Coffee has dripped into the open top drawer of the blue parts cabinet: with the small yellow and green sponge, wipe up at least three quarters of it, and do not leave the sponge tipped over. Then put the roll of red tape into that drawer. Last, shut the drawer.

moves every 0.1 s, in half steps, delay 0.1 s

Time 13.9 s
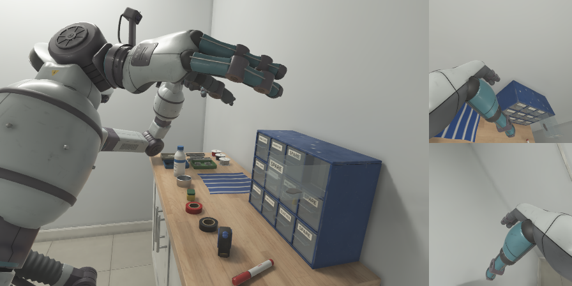C513 R511503348591532525534475409119t521486652i530630654m506630655e431585293 L506519536540541418414488451119t521513652i530370654m506370654e418594606

hold
R499494498e509500505 L500494500
R497478499e518492509 L497478499e496476500
R497462499e523478511 L497460499e492458502
R497452499e525466510 L497450499e492448502
R498448501500500500500e525460510 L498448501e496448500
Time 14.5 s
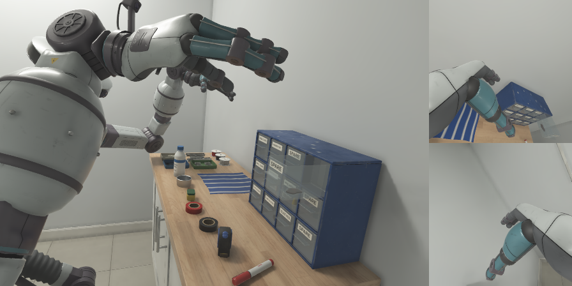C513 R511497347591532525534475409119t521486652i530630654m506630655e434583295 L505513535540541418413488451119t521513652i530370654m506370654e417589606

R501452502e523462511 L501452502e496452497
R504464503e523476516 L503466501e492462497
R505482502e526494518 L504484500e491480500
Re520504515 L503498501
R503502501 L503504501
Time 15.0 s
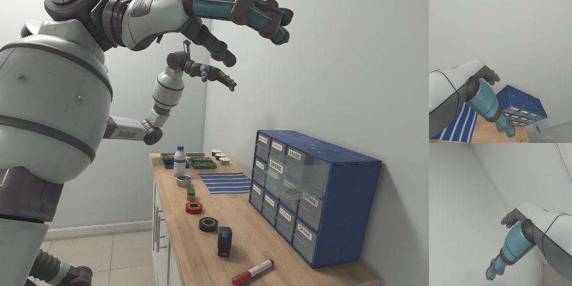C513 R511488347591532525534475409119t521486652i530630654m506630655e441576299 L505504535540541418414487451119t521513652i530370654m506370654e415578606

hold
hold
hold
R500500500e506502504
Re516506510
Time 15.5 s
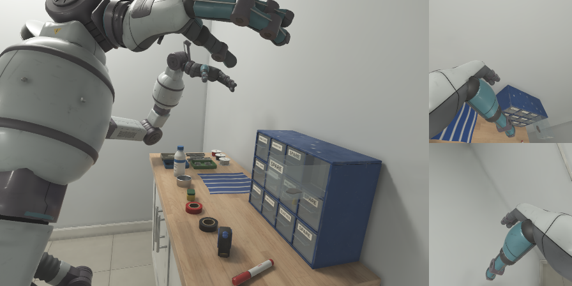C513 R511488348591532525534475409119t521486652i530630654m506630655e442576299 L505504536540541418414488451119t521513652i530370654m506370654e415578606

Re523510516
Re526510518
Re526510518
Re530512521
Re531510523
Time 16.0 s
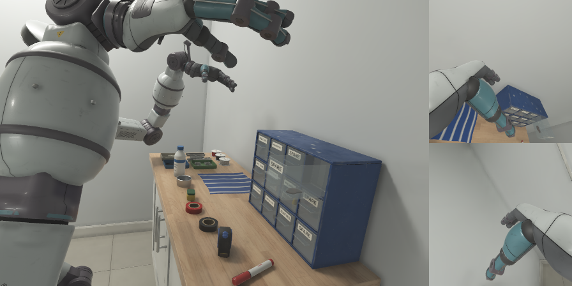C513 R511488347591532525534475409119t521486652i530630654m506630655e447579303 L505504535540541418414487451119t521513652i530370654m506370654e415578606

Re531512523
R507504510498498501500t500503501i500497501m500497500
R518512529493496503500t500506501i500493501m500493500e492490493
R530522550489494505500t500510501i500490501m500490500
R540530565488492508500t500511501i500490500m500489500
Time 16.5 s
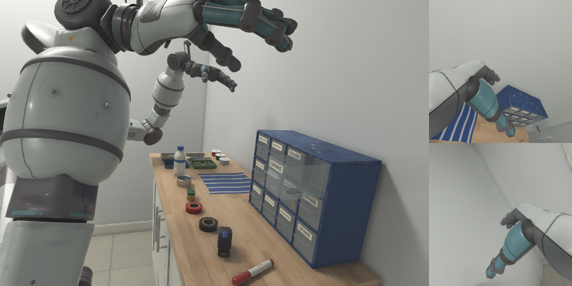C513 R514490352590535526536473411114t522491653i530624655m506626654e452580306 L506504535540541418414487451119t521513652i530370654m506370654e415578606

R548536577485488510500t500511500i500490500m500489500
R550538582484484512500t500511500i500490500m500489500
R548542586485482514500t500510500i500489500m500489500e499460489
R540542588486480513500t500510500i500489500m500489500e504458494
R529542588486480513500t500511500i500489500m500488500e504454494
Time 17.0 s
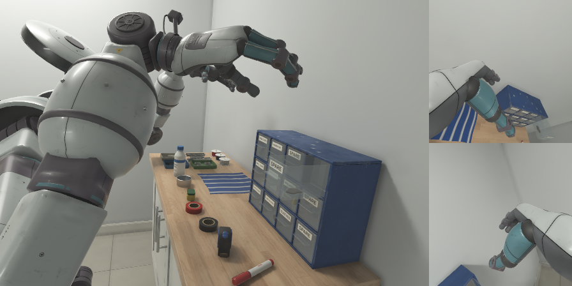C513 R526501373582548530549465420081t522507653i530608655m506609654e450571302 L506504535540541418414488451119t521513652i530370654m506370654e415578606

R515542583485482511500t500510500i500489500m500488500e502450495
R503542581485484511500t500509500i500495500m500495500e518468505
R490548582485482514500t500502500i500495500m500495500e543496526
R481552586485478516500t500502500
R472554586487476519500t500498500i500499500m500499500e553514537
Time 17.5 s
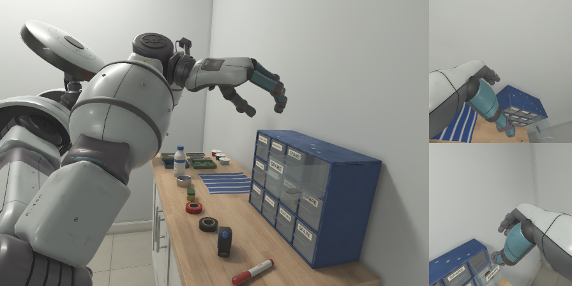C513 R527514395571562534565462434057t522519654i530596655m506596655e455562304 L505504535540541418414488451119t521513652i530370654m506370654e415577606

R465552581488474521500t500508499i500494499m500497499e537496527
R460548574490474525500t500501500i500499500m500499500e525478515
R461548572491474527500t500504500i500497500e526476518
R462548574489474528500t500499500i500502500e533476522
R464552577489474528500e535472527
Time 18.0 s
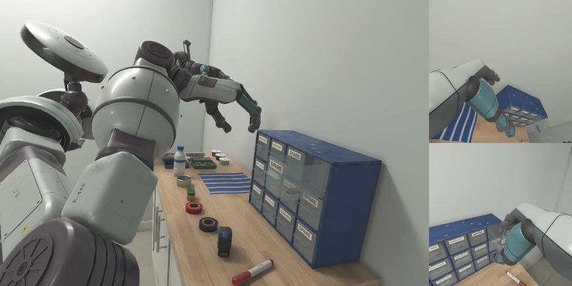C513 R517529416548578540585472455051t522522653i530592655m506594654e465560311 L505504536540541418414488451119t521513652i530370654m506370654e415578606

R463552580489476528500i500502500e537462531
R460552579488478526500e543466539
R458552580487478524500e546468545
R460554583486480522500e547460548
R463554584485482516500e546448554
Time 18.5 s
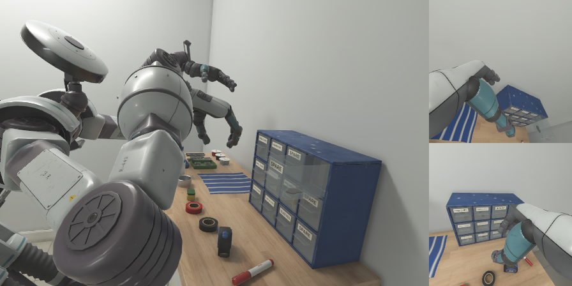C513 R505545440518592536597490478052t522522653i530594655m506594654e480550324 L505504535540541418414488451119t521513652i530370654m506370654e415577606

R461554585484484512500e546438560
R458554584485486510500e548440568
R459552586486488507500e549442581 Le502500499
R459554586484488503500e548434588
R458554584483486501500e539420596
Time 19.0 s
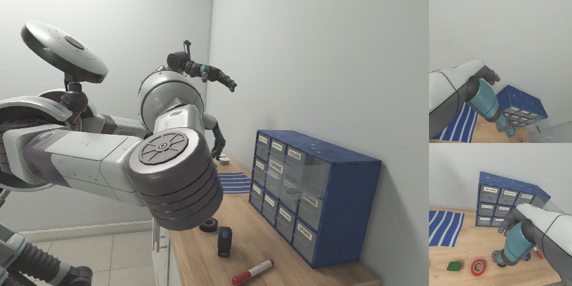C513 R494560462507597523599495491052t522522653i530594655m506594654e493533344 L506504535540541418414487451119t521513652i530370654m506370654e415578606

R453556582485486501500e535424601
R451556579485488501500e533432611
R450560577484488494500e528428624
R458566571486488489500e523442627
R475574554488486488500e521482601
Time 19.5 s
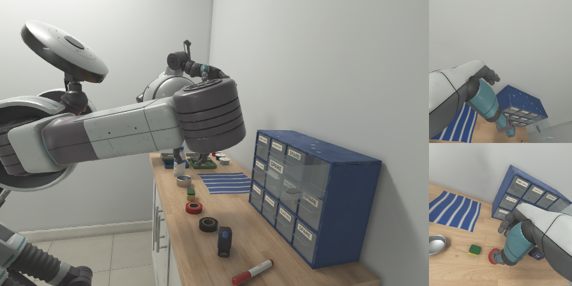C513 R482575481508599510600492503052t522522653i530594655m506594654e500517368 L506504535540541418414487451119t521513652i530370654m506370654e415577606

R491578533489486490500
R505568515491490495500
R509550505495494498500
R505524502497496499500
hold
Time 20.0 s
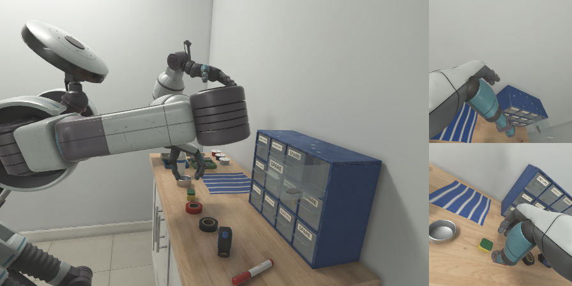C513 R482592487513599501598487513052t522522653i530594655m506594654e505520386 L506504536540541418414487451119t521513652i530370654m506370654e415578606

hold
hold
hold
R502502499
R505512506500500496500
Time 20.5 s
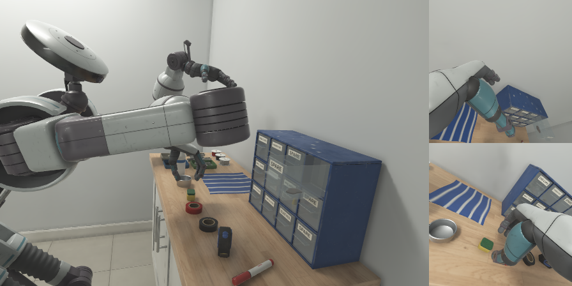C513 R482592487513599502598487513052t522522653i530594655m506594654e505520386 L506504536540541418414487451119t521513652i530370654m506370654e415578606

R509524514501500493500e506508522
R514536520501500488500e510516531
R517546521503498488500e509524533
R514546515502498490500e508528527
R510540506e504522518
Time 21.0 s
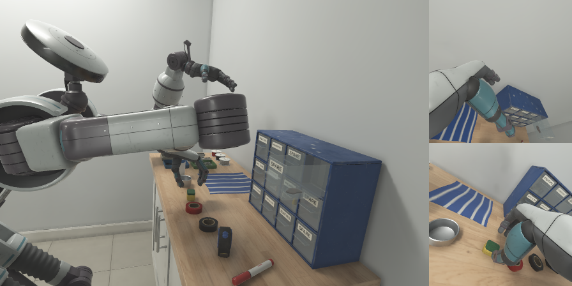C513 R485600492521598503597479514052t522522653i530594655m506594654e507524392 L506504536540541418414487451119t521513652i530370654m506370654e415578606

R504540503500500500500e505524511
R503536501e506524504
R503528501e503516505
R502522499e501512506
Re502510499
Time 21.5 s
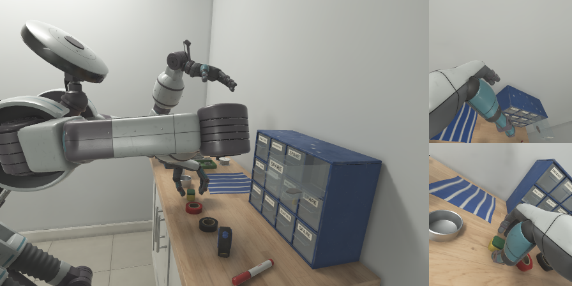C513 R486610492522598503597478513052t522522653i530594655m506594654e508529395 L505505535540541418414487451119t521513652i530370654m506370654e415577606

hold
R497502499
hold
Rt500502500i500498500m500498500
Rt500505500i500495500m500495500
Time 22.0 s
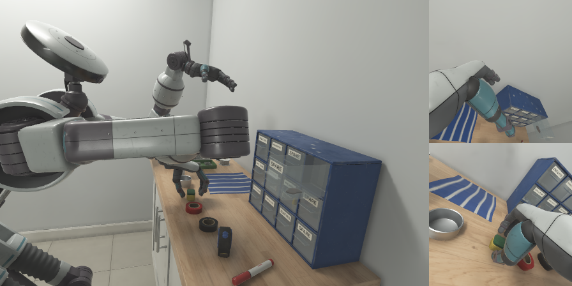C513 R487610492522598503597478514052t522522653i530594655m506594654e508530395 L505504536540541418414488451119t521513652i530370654m506370654e415578606

Ri500495500
Rt500504500i500495500m500495500
Rt500504500i500495500m500495500
Ri500495500m500495500
Rt500504500i500495500m500495500
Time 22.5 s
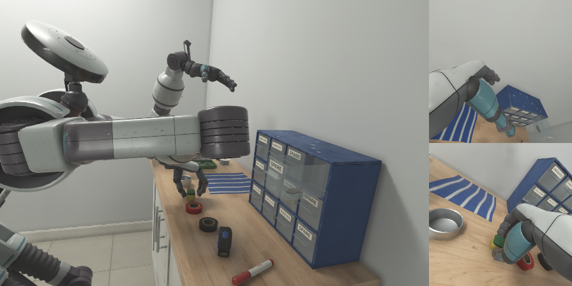C513 R487610492522598503597478514038t522528653i530586655m506586654e508530395 L506504536540541418414487451119t521513652i530370654m506370654e415578606

Rt499504500i500495500m500495500
Rt499504500i500495500m500495500
Rt500504500i500495500m500495500
Rt500505500i500494500m500495500
Rt500505500i500494500m500495500
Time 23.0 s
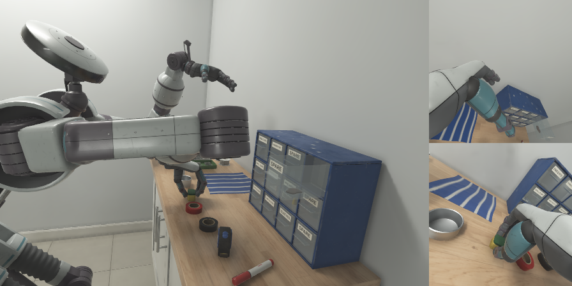C513 R487610492522598503597478514027t521532653i530580655m506579655e508530395 L506504536540541418414487451119t521513652i530370654m506370654e415578606

Rt500506500i500494500m500495500
Rt500506500i500493500m500494500
Rt500507499i500493499m500494499
Rt500508499i500492499m500494499
Rt500503499i500492499m500493499
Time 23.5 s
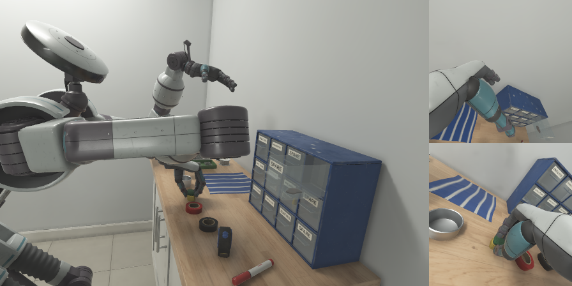C513 R487610492522598503597478514017t521535654i530573655m506573655e508530395 L505504536540541418414487451119t521513652i530370654m506370654e415578606

Ri500492499
Ri500498499m500494499
Rm500494499
Rm500494499
Rm500494499
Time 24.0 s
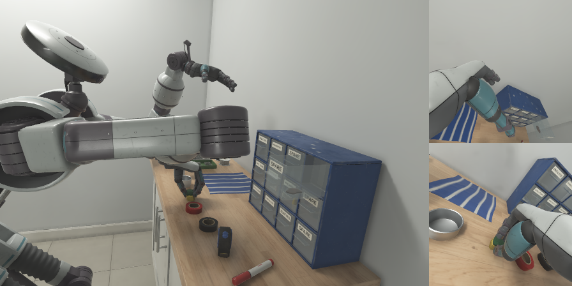C513 R487610492522598503597478514015t521534654i530571655m506567655e508530395 L506504536540541418414487451119t521513652i530370654m506370654e415578606

Rt500505499i500498499m500498499
Rt500509498i500495498m500498498
Rt501513497i500493498m500497498
Rt501514497i500492498m501495498
R500498500
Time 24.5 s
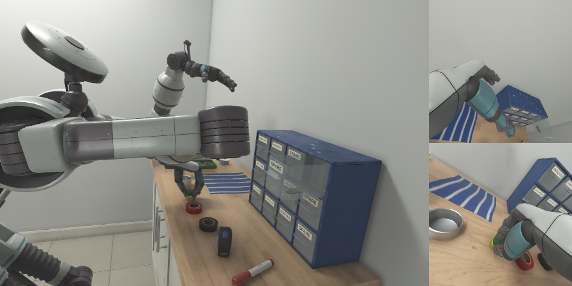C513 R487610492522598503597478514010t522537653i530569654m505567655e508530395 L506504536540541418414487451119t521513652i530370654m506370654e415578606

R499482498
R498462496501500497500
R502442490t500511497i499494498e491460477
R510430480501500497500e485448459
R529424458500498500500e477452414
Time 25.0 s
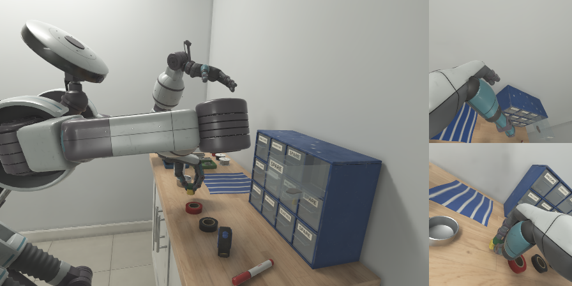C513 R487601491523597504596476513008t522539653i530567654m506566655e507526393 L506504536540541418414487451119t521513652i530370654m506370654e415578606

R544426439497496504500e468466378
R553426430500496504500e458470361
R555428429502496504500e449478365
R553428430501496497500e447488370
R551428431501496493500e444496383
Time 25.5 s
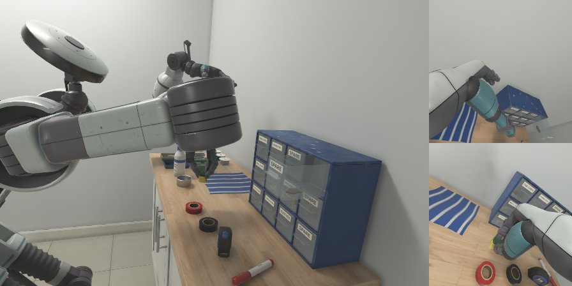C513 R499581474521598504596478517007t522539653i529567655m506566655e498516363 L506504535540541418414488451119t521513652i530370654m506370654e415578606

R551430431502496490500e440500389
R553430430503496488500e437504395
R551430429503496488500e437518401
R551430431501496488500e445540409
R553430430501496493500
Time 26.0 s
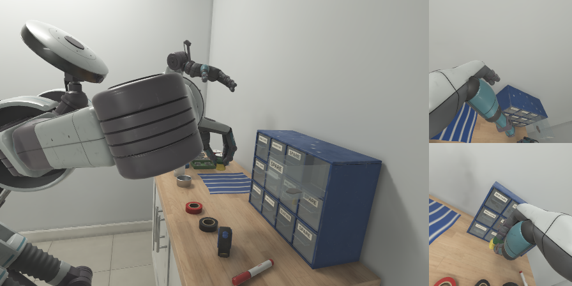C513 R513562456530595507593469520007t522539653i529567655m506566655e482517333 L505504535540541418414488451119t521513652i530370654m506370654e415578606

R555432429500496496500
R553430430501496497500
R552428433502496499500e456530450
R553428430502496499500
R555434429500496500500
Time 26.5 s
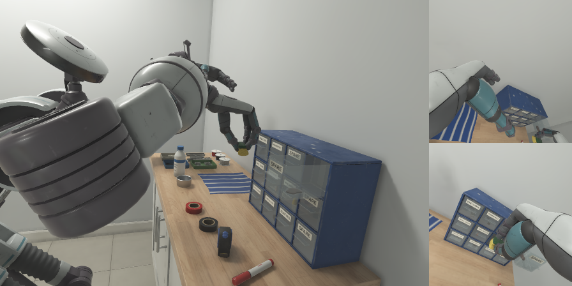C513 R528541435532594509591466524007t522539653i529567655m506566655e465527313 L505504536540541418414488451119t521513652i530370654m506370654e415578606

R558440426500496500500
R560450422498496501500
R560464422498496505500
R559478428496496511500
R549488441496498511500
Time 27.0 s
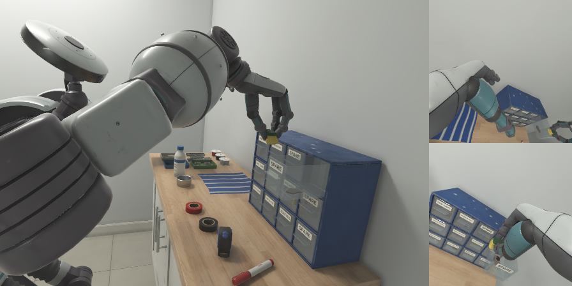C513 R544529415527596509591471529007t522539653i529567655m506566655e459531307 L505504535540541418414488451119t521513652i530370654m506370654e415578606

R537492458498498510500
R520494477498500505500
hold
R498500501
hold
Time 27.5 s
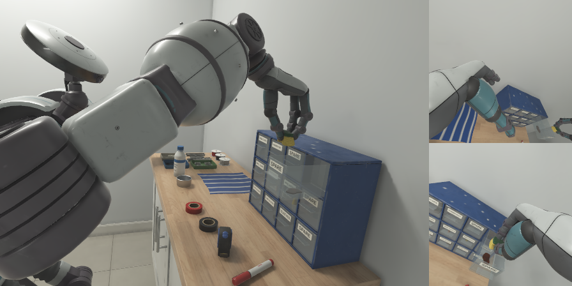C513 R549528409523597508592476529007t522539653i529567655m506566655e459531307 L506504535540541418414487451119t521513652i530370654m506370654e415578606

hold
R519512498495500509500
R538522495493500519500
R547526497493500523500
R543532497492500521500
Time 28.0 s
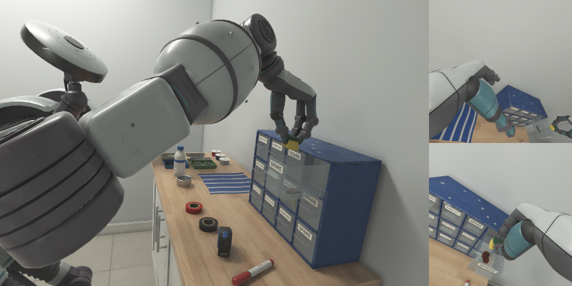C513 R554532408512599504595487530007t522539653i529567655m506566655e464530311 L506504536540541418414488451119t521513652i530370654m506370654e415578606

R528560498493500514500
R511588499497500508500
R504602500
R503598501
R503574501e487520486
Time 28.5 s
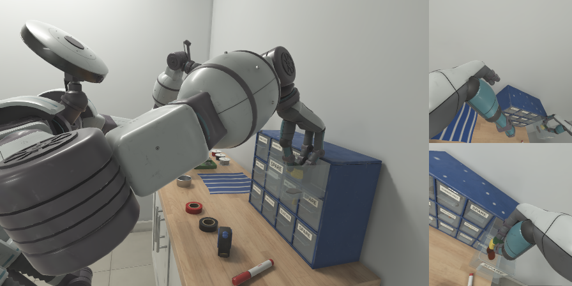C513 R558553408505600501595495530007t522539653i529567655m506565655e465536311 L505504535540541418414488451119t521513652i530370654m506370654e415578606

R501548502e492508493
R500520500m500496498
Ri500494498
hold
hold
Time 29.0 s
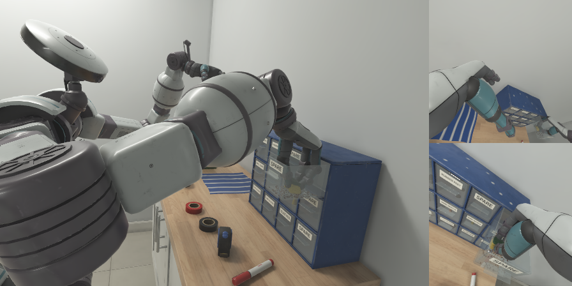C513 R558559408505600501595495530007t522539653i530567654m506565655e464537310 L505504536540541418414488451119t521514652i530370654m506370654e415578606

hold
R499502498498500501500
R497504490490500507500
R495506480481500516500
R493508477478502524500
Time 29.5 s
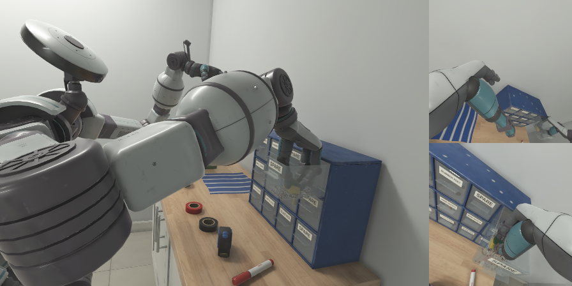C513 R557560406501600497595500531007t522539653i530567654m506565654e465536311 L505504536540541418414488451119t521513652i530370654m506370654e415578606

R491508480478502528500
R487508486482502531500
R484506490485502534500
R483506493487504533500e528482531
R485506496491504527500e521480525
